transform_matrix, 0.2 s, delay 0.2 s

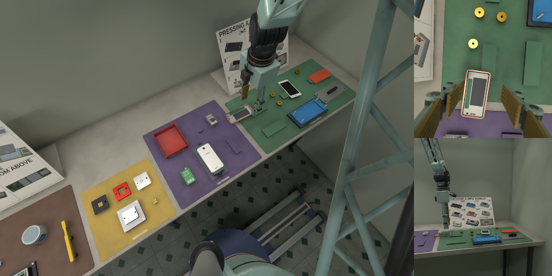R 485 550 94, 6 -2 -100, -17 -98 1, 78. Base. Camera 19 260 742, 28 37 -89, 79 -61 0
matrix: 0.983 -0.172 0.064 0.485 -0.171 -0.985 -0.022 0.550 0.066 0.011 -0.998 0.094; gripper: 0.078
base: 0.000 0.000 0.000

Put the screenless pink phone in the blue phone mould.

matrix: 0.983 -0.176 0.053 0.457 -0.176 -0.984 -0.016 0.571 0.055 0.006 -0.998 0.048
